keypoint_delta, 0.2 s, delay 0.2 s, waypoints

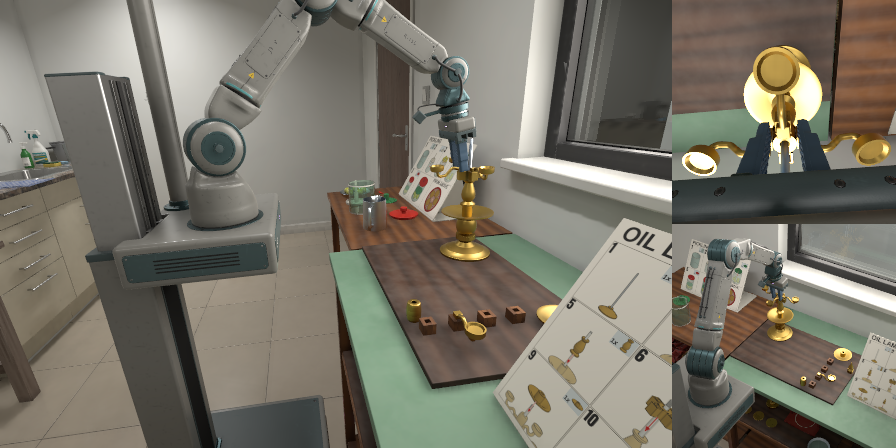R 311 166 895, 18 98 2, -12 0 99, 26. Base. Camera 422, -2 32 95, 100 6 0

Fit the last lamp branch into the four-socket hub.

R496483496500500500500500500 B500500500
